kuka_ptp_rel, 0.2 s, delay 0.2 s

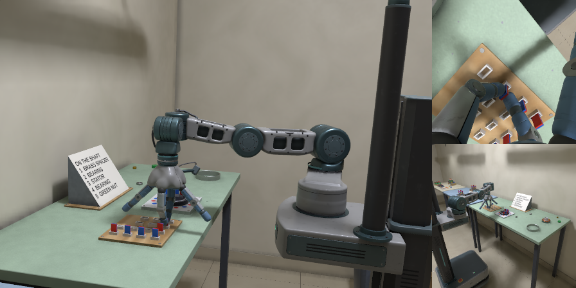R joints 93 -114 81 8 -70 90 -1, 495 80 40, 1 0 -100, -3 100 0, 2, tips 0 -11 158, 124 0 139, 0 11 159, -124 0 138. Torso joints 568. Base. Camera 106 1176 456, 22 -96 -16, -97 -23 5

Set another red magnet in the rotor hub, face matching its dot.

PTP_REL {A1 -0.87, A2 0.91, A3 -3.42, A4 3.62, A5 0.57, A6 0.63, A7 -0.11}
GRIP(0.0)
SET_thumb({thumb_x 0.0, thumb_y 2.0, thumb_z 0.1})
SET_index({index_x -3.2, index_y 0.0, index_z 1.9})
SET_middle({middle_x 0.0, middle_y -1.8, middle_z 0.1})
SET_ring({ring_x 3.3, ring_y 0.0, ring_z 2.0})
